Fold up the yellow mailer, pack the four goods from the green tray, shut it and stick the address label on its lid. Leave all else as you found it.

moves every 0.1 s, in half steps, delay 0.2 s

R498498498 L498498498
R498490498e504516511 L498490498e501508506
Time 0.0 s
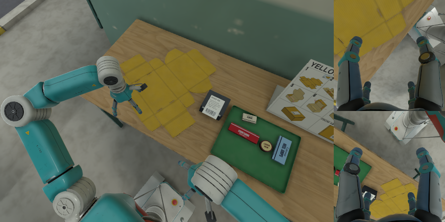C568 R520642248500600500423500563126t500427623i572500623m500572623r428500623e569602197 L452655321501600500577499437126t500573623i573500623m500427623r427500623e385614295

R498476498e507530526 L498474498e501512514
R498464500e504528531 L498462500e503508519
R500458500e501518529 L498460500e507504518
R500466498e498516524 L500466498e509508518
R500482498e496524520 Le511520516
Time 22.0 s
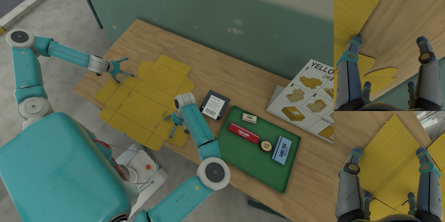C568 R506703310490598483413500549126t500427623i572500623m500572623r428500623e530641250 L424697394526585545413500550126t500573623i573500623m500427623r427500623e342626377

R516500515 L517500515 B489500504
R517500517 L519502516 B487500505
R517500517498500500500 L519502518 B486500505
R517500515r501500501 L519502518 B486500505
R518500513r501500501 L521502518i506500498 B487500505
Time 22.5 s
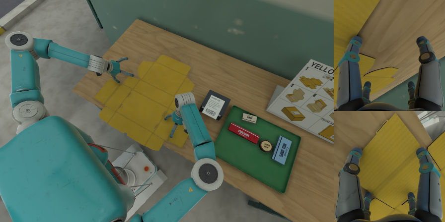C568 R506703311490598483413500549126t500427623i572500623m500572623r429500624e525641250 L424697394526585545413500549126t500573623i573500623m500427623r427500623e341627374

R516500511500502502500 L519502516502502500500 B489501504
R512500510 L516502511 B491501503
R509500506r501500500 L511502506 B494501503
R504500501498500500500 L506502503500502500500i505500497 B497501502
R502500498 L504502501
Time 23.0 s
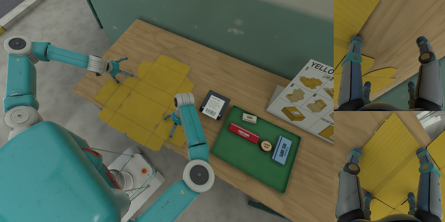C568 R506703311490598483413500549126t500427623i572500623m500572623r428500624e519642249 L423697394526585546413500549126t500573623i573500624m500427623r427500623e340629371

L502502500
R500500498r501500500 L504502501502502500500
R501500496500502500500
Li504500498
Rr501500501 Li503500498
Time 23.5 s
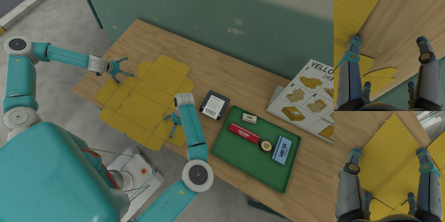C568 R506703311490598482412500548126t500427623i572500623m500572623r427500623e518642249 L424697394526585546413500549126t500573623i574500623m500427623r427500623e340629370

L500502498
Li502500499
hold
R498498498500500500500 L498498498500500500500 B500500500
R489498480 L491500480
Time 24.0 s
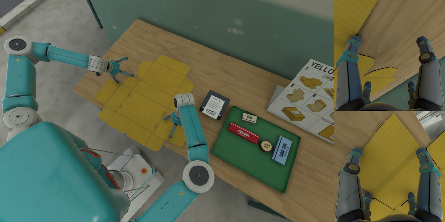C568 R506703310490598483413500549126t500427623i572500623m500572623r427500623e519642248 L424697394526585545413500550126t500573623i574500622m500427623r427500623e340629370

R477498457498500502500 L481502458502500498500i502500499
R471498446 L471502446i503500499
R471498450r503500501 L469504448
R477500461 L477504459i506500498
R483500472r504500501 L483504470500498500500i509500497
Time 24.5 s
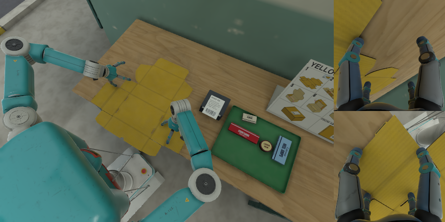C568 R501703302490598483413500549126t500427623i572500623m500572623r426500623e523642243 L419697385526585546413500550126t500573623i569500624m500427623r427500623e337629369

R491498484 L489502482i511500496
R495498493r505500502 Li513500495
Li513500494
Li513500494
Li514500493
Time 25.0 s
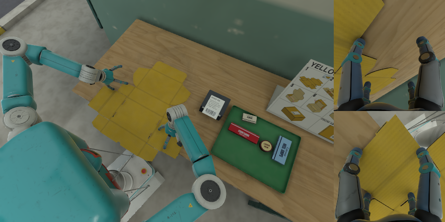C568 R498703297490598482413500549126t500427623i572500623m500572623r427500623e526642238 L417697380526585546413500549126t500573623i568500625m500427623r427500623e335628369

Rr504500502 Li514500493
hold
Rr505500502 Li513500494
hold
R498494502t500504500i496500500m500496500r507500501 L498498500t500496500i501500498m500504500r504500500
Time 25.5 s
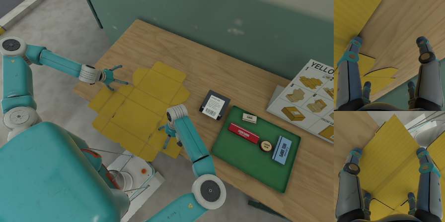C568 R498703297490598482413500549126t500427623i572500623m500572623r427500623e526642238 L417697380526585546413500549126t500573623i573500623m500427623r427500623e335628369

R496464509502500502500t500512500i488500500m500488500r513500500 L505466515500502500500t500488500i488500500m500512500r512500500
R489436516506502503500t500512500 L512434533500504498500t500488500i486500501m500512500r512500500
R458448508515502509500t500510500i490500500m500490500r509500499e506476491 L506434536496510491500t500490499i485500501m500511499r511500499
R422478494526500515500t500507499i490500499m500490499r510500499 L494456531492518486500t500493500i487500501m500511500r511500500
R403492486532500516500t500505500i489500500m500489500r511500500 L487476528489524482500t500495500i487500500m500511500r511500500
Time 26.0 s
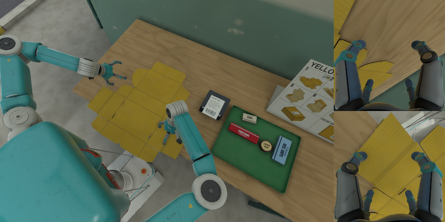C568 R496695299488598486413496550109t500439623i561500624m500561624r439500624e526639239 L419689385528585544414501551109t500561623i563500623m500439624r439500623e334626368

R397498483531500518500t500505500i489500500m500489500r511500500 L483486525487528481500t500496500i487500500m500512500r512500500
R397500483531500518500t500506500i488500500m500488500r512500500 L481490527488528479500t500495500i488500500m500512500r512500500
R399500485533502518500t500507500i488500500m500488500r512500500 L481492527488528479500t500494500i488500500m500512500r512500500
R399500485533502518500t500508500i488500500m500488500r512500500 L481492527487528481500t500492500i488500500m500512500r512500500
R399502483531500518500t500508500i488500500m500488500r512500500 L481492527487528481500t500491500i495500500m500505500r505500500
